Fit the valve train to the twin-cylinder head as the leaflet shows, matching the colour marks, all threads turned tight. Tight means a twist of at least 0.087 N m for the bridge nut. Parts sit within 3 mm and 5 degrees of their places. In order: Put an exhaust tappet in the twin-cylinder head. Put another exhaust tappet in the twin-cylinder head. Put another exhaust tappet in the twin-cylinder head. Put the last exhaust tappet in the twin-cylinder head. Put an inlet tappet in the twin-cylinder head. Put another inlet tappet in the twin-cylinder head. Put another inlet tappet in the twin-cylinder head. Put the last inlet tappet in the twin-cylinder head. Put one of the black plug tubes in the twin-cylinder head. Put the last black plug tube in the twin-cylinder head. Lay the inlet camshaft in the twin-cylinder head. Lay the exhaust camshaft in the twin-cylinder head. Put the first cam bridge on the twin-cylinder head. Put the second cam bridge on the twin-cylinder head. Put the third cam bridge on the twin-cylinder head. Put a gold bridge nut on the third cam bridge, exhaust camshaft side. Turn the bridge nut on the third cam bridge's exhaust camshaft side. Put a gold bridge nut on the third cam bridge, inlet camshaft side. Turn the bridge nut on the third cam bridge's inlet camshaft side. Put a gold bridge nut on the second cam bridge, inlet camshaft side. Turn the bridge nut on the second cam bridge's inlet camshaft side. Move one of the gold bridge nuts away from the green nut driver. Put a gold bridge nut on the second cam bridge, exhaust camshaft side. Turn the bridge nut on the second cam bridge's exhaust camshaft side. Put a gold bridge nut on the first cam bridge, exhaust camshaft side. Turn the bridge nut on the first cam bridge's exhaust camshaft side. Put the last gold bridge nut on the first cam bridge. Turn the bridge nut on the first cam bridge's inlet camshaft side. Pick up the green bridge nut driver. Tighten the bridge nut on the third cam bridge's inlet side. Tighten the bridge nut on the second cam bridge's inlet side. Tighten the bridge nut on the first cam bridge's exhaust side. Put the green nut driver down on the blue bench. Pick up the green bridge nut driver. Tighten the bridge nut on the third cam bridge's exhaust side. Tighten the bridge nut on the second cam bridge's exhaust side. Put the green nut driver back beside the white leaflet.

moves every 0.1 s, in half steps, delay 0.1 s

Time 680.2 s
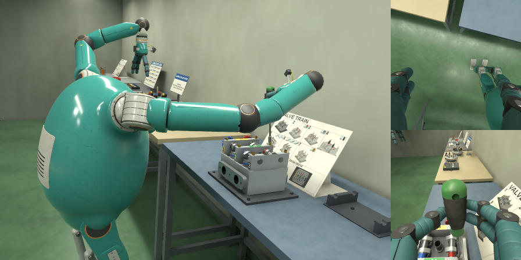C514 R579545583462541583591500541025t500479645i512521646m488521645e542549499 L430535682500600500557500418126t500575645i512426647m488426647e364506660

hold
R501504498
R501502496
R502502494
R503502493
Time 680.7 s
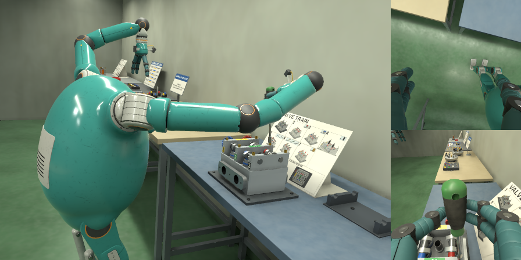C514 R579545583462541583591500541025t500479645i512521646m488521645e542549498 L430535682500600500557500418126t500575645i512426647m488426647e364506660

R505502491
R505502491
R505502493500506500500
R505500493500516500500
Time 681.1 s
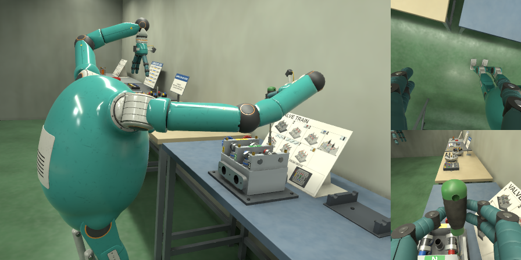C514 R580544581463540584591500541025t500479645i512521646m488521645e542549498 L430535682500600500557500418126t500575645i512426647m488426647e365506660

R504500495498524499500
R503500499498532499500
R502500501500536500500
R503500499500536500500
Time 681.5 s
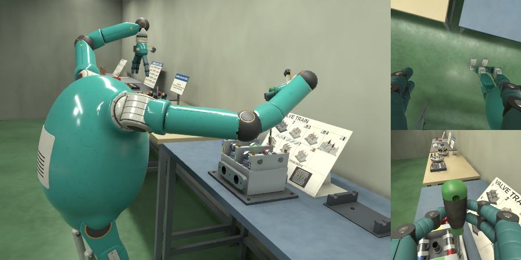C514 R581544581480541589598500522025t500479645i512521646m488521645e541553488 L430535682500600500557500418126t500575645i512426647m488426647e365506660

R503500499500534500500
R500500500500534500500
R500500500500536500500
R502500501498536499500
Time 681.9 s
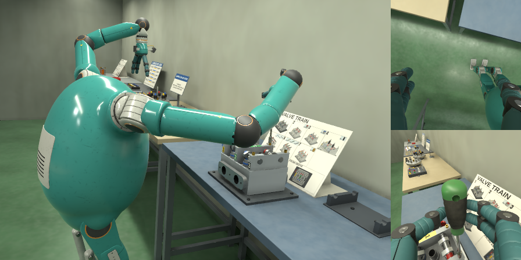C514 R582544581505541591600501495026t500479645i512521646m488521645e538554476 L430535682500600500557500418126t500575645i512426647m488426647e364506660

R502500501498534499500
R502502501500534500500
R503502499500536500500
R503500499500536500500
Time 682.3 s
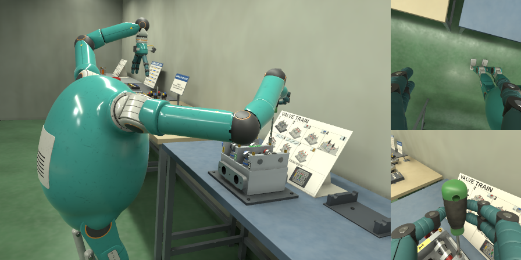C514 R583545581528541587595500469026t500479645i512521646m488521645e536550469 L430535682500600500557500418126t500575645i512426647m488426647e364506660

R500498500500534500500
R500500500500534500500
R503500499500536500500
R503502499500536500500
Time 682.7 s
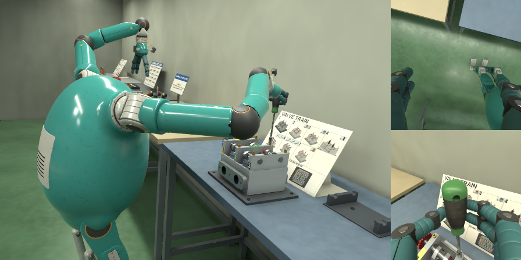C514 R583544581550540577584500445026t500479645i512521646m488521646e535546468 L430535682500600500557500418126t500575645i512426647m488426647e364506660

R503502499500536500500
R503504499499536502500
R503504499499536502500
R503504499500538500500
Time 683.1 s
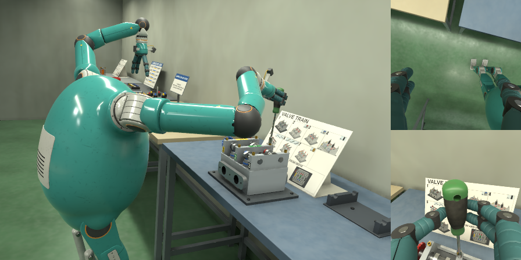C514 R584545581568540561566501425026t500479645i512521646m488522646e537546473 L430535682500600500557500418126t500575645i512426647m488426647e364506660

R502504501500536500500
R500504500499536502500
R501502498499536502500
R503502499497536501500t500527488i500476491m500475490
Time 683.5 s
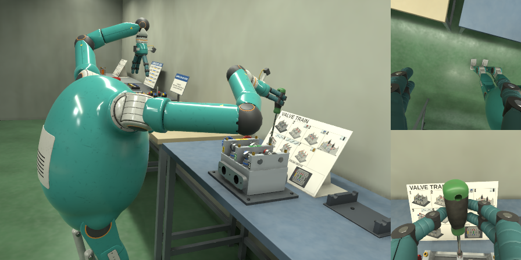C514 R585545580582540541544501410026t500480644i512522647m488523646e540547484 L430535682500600500557500418126t500575645i512426647m488426647e365506660

R500500500500496500500
hold
hold
hold
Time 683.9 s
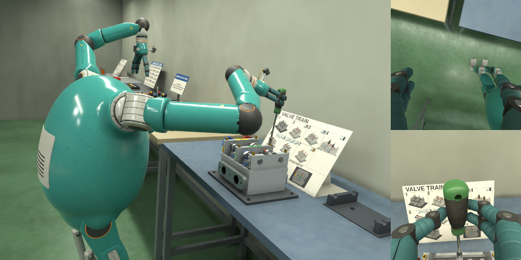C514 R585545580583540540543501410026t500480645i512522647m488522646e541548486 L430535681500600500557500418126t500575645i512426647m488426647e365506660

hold
R500500500500516500500
R501500498500530500500
R500500500500522500500
